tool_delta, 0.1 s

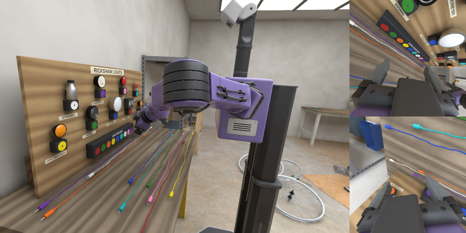R -101 241 1164, -30 83 46, 15 52 -84, 94. L -183 237 773, -61 56 56, 6 -67 74, 94. Base. Camera 435, 1 22 97, 100 -6 0

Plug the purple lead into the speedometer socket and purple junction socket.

R488533505503481442500 L500500500 B500500500
